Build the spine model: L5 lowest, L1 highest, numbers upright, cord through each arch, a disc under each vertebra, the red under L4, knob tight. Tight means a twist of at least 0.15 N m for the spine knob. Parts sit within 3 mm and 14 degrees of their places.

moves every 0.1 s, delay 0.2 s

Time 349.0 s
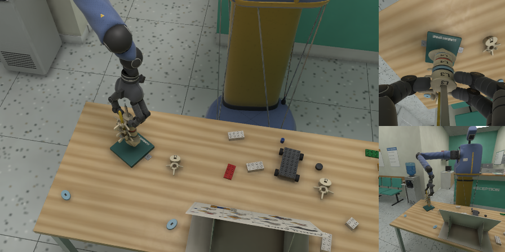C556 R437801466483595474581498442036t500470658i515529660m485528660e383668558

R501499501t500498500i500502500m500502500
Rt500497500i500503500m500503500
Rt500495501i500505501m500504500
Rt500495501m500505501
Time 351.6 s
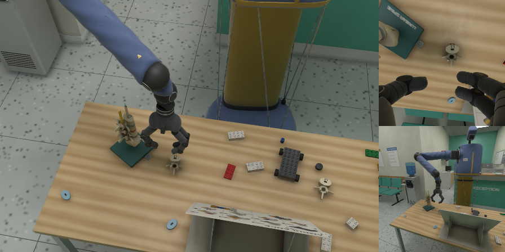C556 R472814438495598479600503491049t500463659i515535661m485535661e400675510

R492519439500468498500e522506468
R496517439499467498500e526507465
R501517442499467498500e531509462
R508516447498470498500e535511460
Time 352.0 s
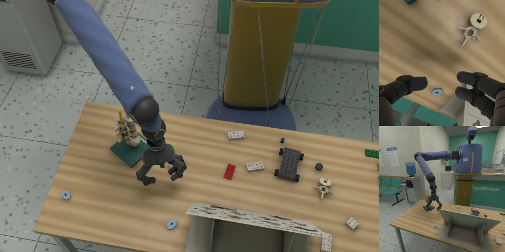C556 R470823411506598483593501538049t500463659i515535661m485535660e409676496

R514514453497474498500
R516513465497480499500
R514515477497486500500
R509513488498493500500
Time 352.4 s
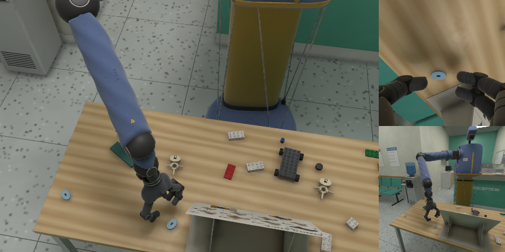C556 R473830388516598487567498574049t500463659i515535661m485535660e423679479

R504510496499497500500
R501505500
R500501501
R501498501499501500500
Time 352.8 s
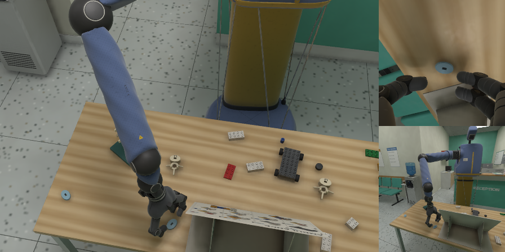C556 R478837381519598488556499583049t500463659i515535661m485535660e431684472

hold
R501499501
R501503502
R502508503
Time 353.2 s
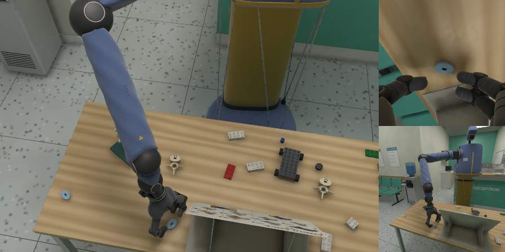C556 R478837381519597488556500583049t500463659i515535661m485535660e431684473

R502512503
R502514502499499500500
R501514502
R501513502
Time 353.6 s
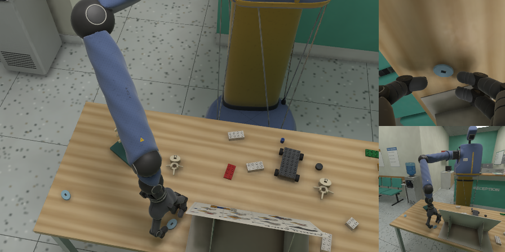C556 R478841382519597488556500583049t500463659i515535661m485535660e432687472

R501509501
R502506501t500504500i500496499m500495500
R501503501t500512500i500488499m500487500
hold
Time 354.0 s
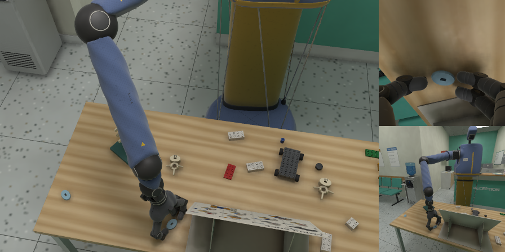C556 R478847382519597487555500583049t500463659i515535661m485535660e433691472

R500500501t500506500i500495500m500495500
Rt500499499m500499499
Rt500501498i500498499m500498498
R501500501t500502498i500497499m500497498
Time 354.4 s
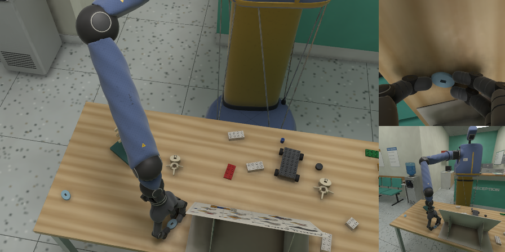C556 R478848382519597487555500583033t500472660i515528661m485527661e433692472

R501499501
R500494502t500503499e502497497
R499488502500501500500e499493499
R496477505500502500500
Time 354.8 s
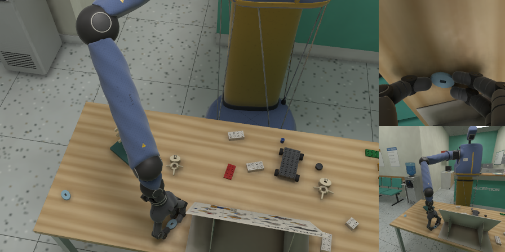C556 R478848382519597487555500583033t500471658i515527660m485526660e434692472

R491468510500504501500
R482460518501507501500
R476457526502511500500
R470457533503515501500
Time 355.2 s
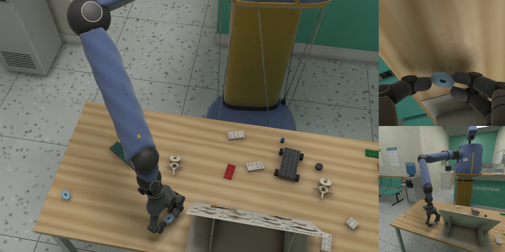C556 R475838385518597486559501581033t500471659i515527660m485526660e429685475

R469458538503518501500e466477536
R472458542503521501500e467477539
R477458544503523501500
R481457546503525501500
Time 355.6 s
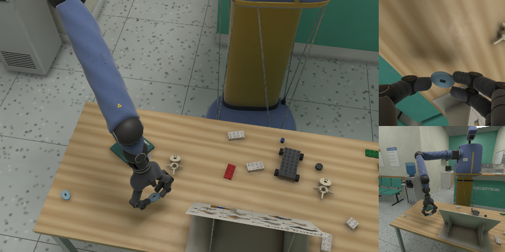C556 R464822397514598485574500567033t500471659i515527660m485526660e413674490

R484457548503527501500
R486457548503527502500
R488456548502528502500
R487456547501528501500e482487543
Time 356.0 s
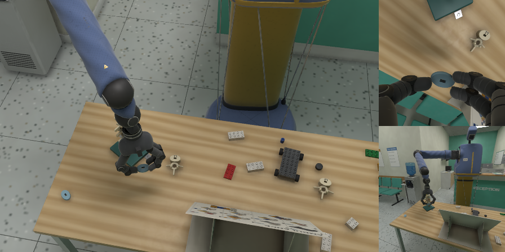C556 R453802419506598483595500531033t500471659i515527660m485526660e399667511

R486457547501528501500e483487546
R484457548500528501500e485493546
R483460548500528501500
R484466548499527501500
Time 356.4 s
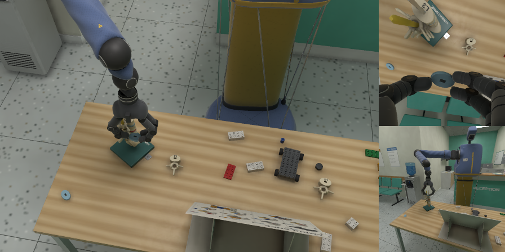C556 R447784439498598482600501491033t500471659i515527660m485526660e390661532

R486475545499524501500
R488485538499521501500
R491494531500516501500
R495500521500510501500
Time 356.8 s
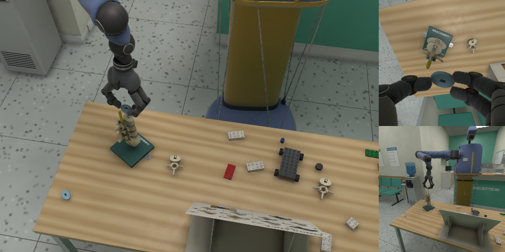C556 R440771458490598481589500455033t500471659i515527660m485526660e384662554

R499503512500506500500
R500503507t500502499i500497498m500499500
hold
hold
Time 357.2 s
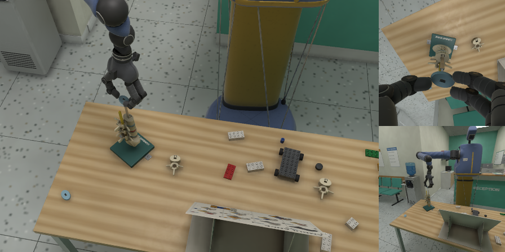C556 R437772466488597481582500443033t500471659i515527660m485526660e383664562

Ri500498499
hold
hold
R502499500501498500500
R502502500502495500500
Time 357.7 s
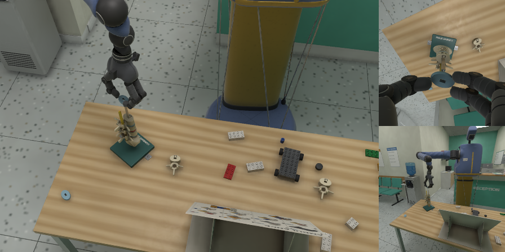C556 R437772466488598482582500443033t500471659i515527659m485526660e383664563

R501504500503493500500
R501504501503493499500
R502503501502495499500
R501504501501497499500
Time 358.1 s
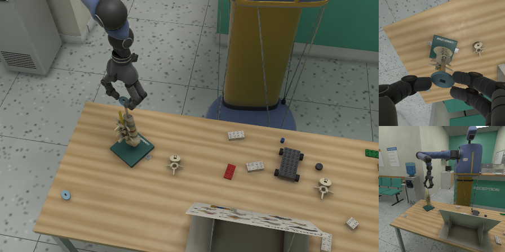C556 R437774466489598484586502449033t500471659i515527659m485526660e383664561

R501504500500498500500
R501504501500499500500
R502504501
R502504501
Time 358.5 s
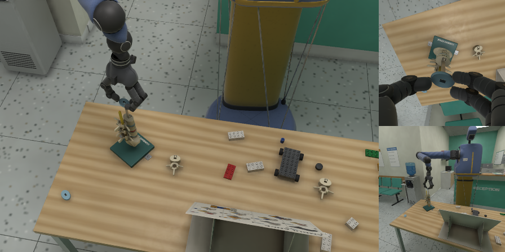C556 R437776466491598485588501453033t500471659i515527659m485526660e383664561

R502504501
R501504501
R501504501
R501504501
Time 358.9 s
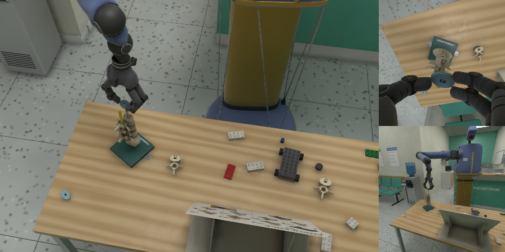C556 R438779466491599485588501453033t500471659i515527659m485526660e383664560

R501503501
hold
hold
hold
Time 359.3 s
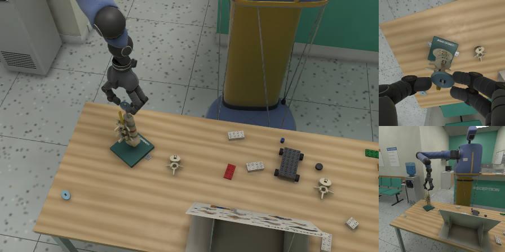C556 R437781466491599485588501453033t500471659i515527659m485526660e383665559

hold
R502502501
R502506501
R501511501
R501514501e500500497
R501517501
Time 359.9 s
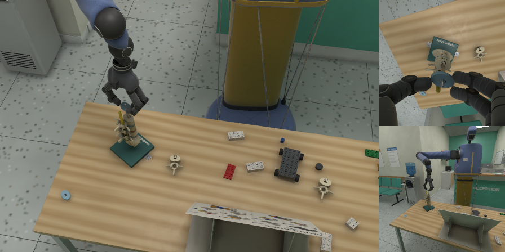C556 R438782466491599485588501453033t500471659i515527659m485526660e383665559

R501518501
R501519502i500499500m500498499
R501517502i500498500
R502512502t500502499
